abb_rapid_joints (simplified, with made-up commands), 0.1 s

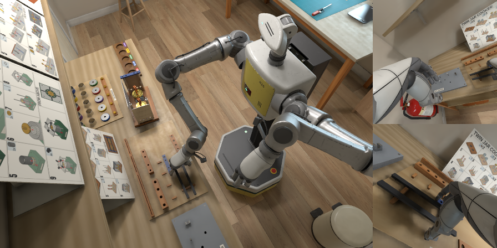R joints 96 19 -112 106 45 -67 127, 593 101 876, 1 0 -100, 100 0 1, 63, tips 10 -3 134, 17 105 135, 7 47 80, -11 43 71. L joints 46 115 -8 144 100 -82 75, 426 362 1254, 0 -1 -100, -96 -26 0, 35, tips 14 -25 134, 26 -77 136, 7 -77 135, -11 -43 71. Torso joints 726. Base. Camera 659 554 2061, -15 -50 -85, -90 42 -8
T_ROB_R: MoveAbsJ [96.2,19.4,-112.2,106.2,45.5,-67.4,126.7], v10, fine, tool0;
T_ROB_R: g_MoveTo 62.7;
T_ROB_R: Set_thumb [9.9,-2.9,133.5];
T_ROB_R: Set_index [16.5,104.7,135.1];
T_ROB_R: Set_middle [6.9,47.3,79.9];
T_ROB_R: Set_ring [-10.6,43.5,71.0];
T_ROB_L: MoveAbsJ [46.4,114.6,-7.7,144.3,99.5,-81.9,75.1], v10, fine, tool0;
T_ROB_L: g_MoveTo 35.4;
T_ROB_L: Set_thumb [14.4,-25.1,134.3];
T_ROB_L: Set_index [25.8,-76.8,135.7];
T_ROB_L: Set_middle [7.3,-76.7,135.2];
T_ROB_L: Set_ring [-10.7,-43.4,71.2];
Set_torso [726.0];
Set_base [0.0,0.0,0.0];

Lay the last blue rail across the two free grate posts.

T_ROB_R: MoveAbsJ [96.0,22.5,-113.4,108.9,43.9,-66.9,127.2], v150, fine, tool0;
T_ROB_R: g_MoveTo 62.3;
T_ROB_R: Set_thumb [10.2,-2.9,133.6];
T_ROB_R: Set_index [16.1,104.6,135.1];
T_ROB_R: Set_middle [6.9,47.3,80.0];
T_ROB_R: Set_ring [-10.6,43.3,70.4];
T_ROB_L: MoveAbsJ [46.4,114.4,-7.4,144.2,99.6,-82.2,75.1], v20, fine, tool0;
T_ROB_L: g_MoveTo 35.1;
T_ROB_L: Set_thumb [13.8,-25.1,134.3];
T_ROB_L: Set_index [25.8,-75.9,135.6];
T_ROB_L: Set_ring [-10.6,-43.4,71.3];
Set_base [-0.1,0.1,0.0];
